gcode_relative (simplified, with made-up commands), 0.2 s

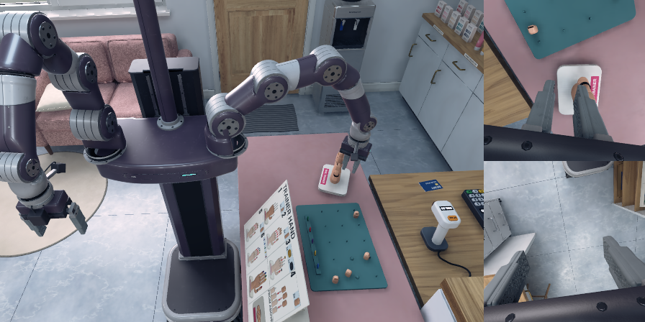R 341 -230 409, 0 0 -100, 0 100 0, 94. L -14 637 204, 0 -1 -100, -56 -83 1, 27. Base. Camera 834 220 1105, -71 1 -70, 4 100 -3

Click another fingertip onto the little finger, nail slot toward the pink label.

T1 G91 G1 X0.7 Y0.3 Z-0.1
T2 G91 G1 X30.0 Y13.4 Z-17.7 A0.2 B-0.5 C-15.8 S29.5
